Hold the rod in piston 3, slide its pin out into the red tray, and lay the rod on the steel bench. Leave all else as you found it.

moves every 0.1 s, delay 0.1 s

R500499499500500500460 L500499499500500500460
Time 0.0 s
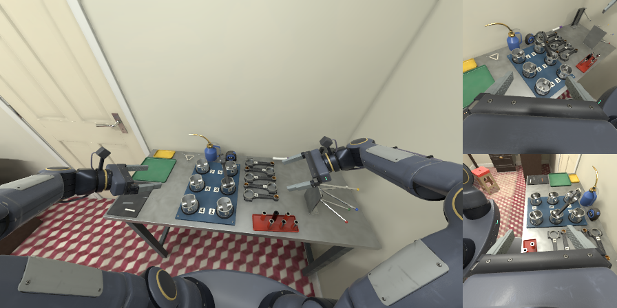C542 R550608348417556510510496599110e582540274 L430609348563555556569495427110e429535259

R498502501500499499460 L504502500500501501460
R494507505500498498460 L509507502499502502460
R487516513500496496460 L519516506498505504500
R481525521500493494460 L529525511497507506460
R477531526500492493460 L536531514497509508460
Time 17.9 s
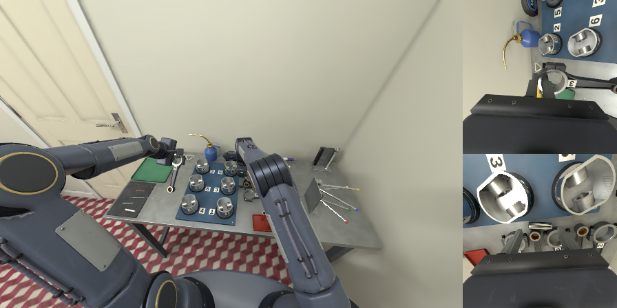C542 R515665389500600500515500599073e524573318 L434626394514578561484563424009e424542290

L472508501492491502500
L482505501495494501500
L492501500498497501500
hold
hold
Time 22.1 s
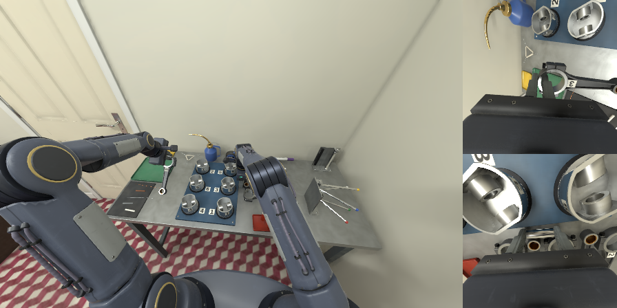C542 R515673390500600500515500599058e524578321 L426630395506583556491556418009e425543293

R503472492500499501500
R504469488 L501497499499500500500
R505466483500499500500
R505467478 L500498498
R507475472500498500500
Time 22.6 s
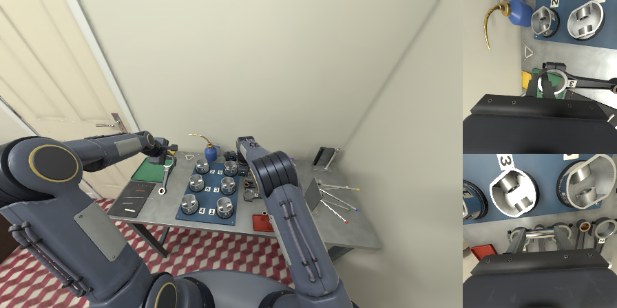C542 R516659385500600500514500599058e525567314 L426629395506583555491556417009e425543294

R510484466500497500500
R511493460
R512499455500498500500
R512502453500497500500
R512503453499497500500
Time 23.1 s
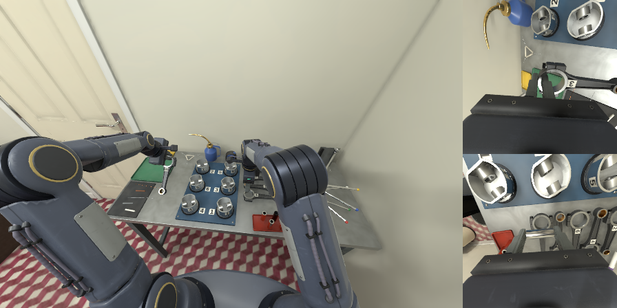C542 R521652364499600501510499600058e530549297 L425630395506583555491556417009e425543294

R512503455499498499500
R513503455500498499500
R512502457500498500500
R510502460499498500500
R508501470499498500500
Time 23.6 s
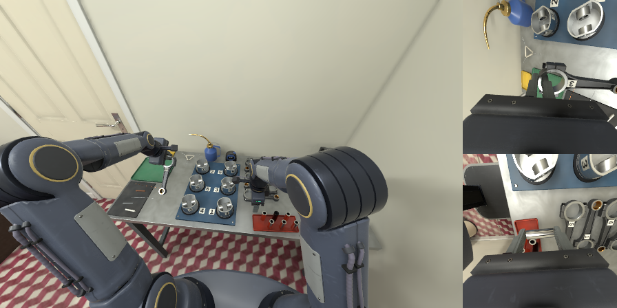C542 R527654343500600501506499600058e535541286 L425630395506583555491556417009e425543294

R505501480
R503500491
hold
R501499499
hold
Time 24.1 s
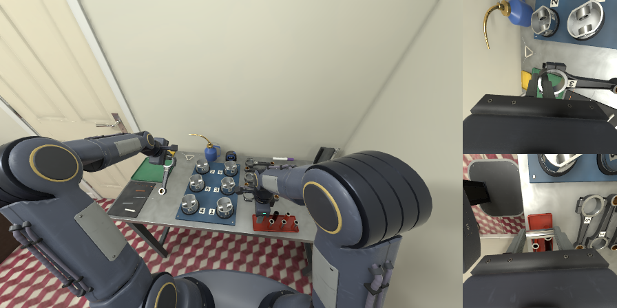C542 R529655334500600500504500600058e537539281 L425630395506583555491556417009e425543294

hold
R501503499
R501508499
R500516499
R500522499
R501526499 L501503499
R501526499 L501510500498500500500
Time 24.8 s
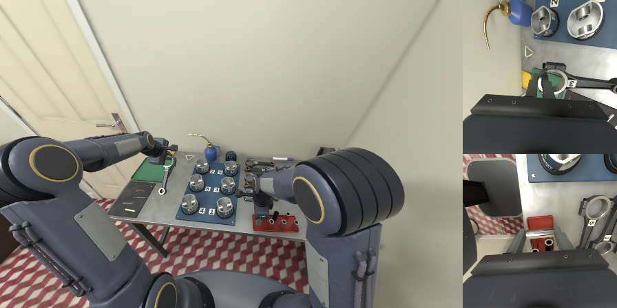C542 R529663334500600500504500600058e534542288 L425630395506583556491556418009e425543294

R501521499 L501521500497500500500
R501515499 L501529501496500501500
R501511499 L502536501495500501500
R501507499 L501537501494500501500
R500504499 L501534502493500501500
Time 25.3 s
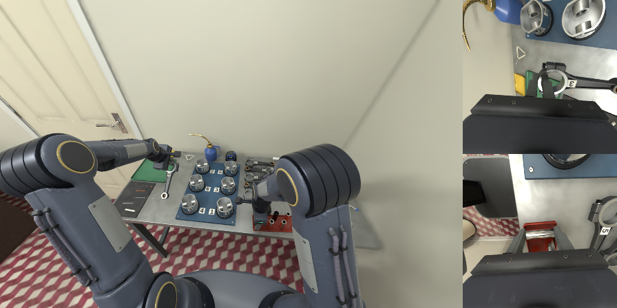C542 R529672334500600500504500600058e532546294 L426643397506586551491552415009e425547302

L501530502491500501500
R501500499 L502528504488500501500
R501500499501500500510 L502527505485500502500
L502526505484500502500
L502525505484500502500e507529530
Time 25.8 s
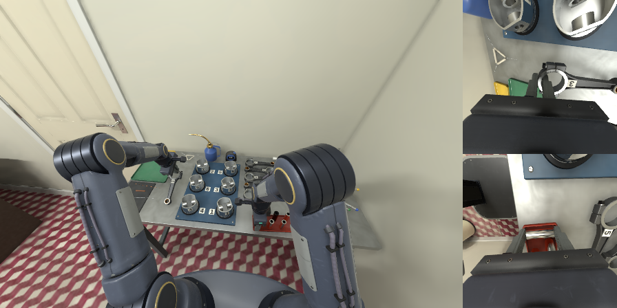C542 R529674334500600500504500600058e532547295 L426661399504594534490534406009e428557318

L501525503484500502500
L500524502486500502500
L501519501489500502500
R501499499 L501514500493500501500
R501495499 L501508499497500500500
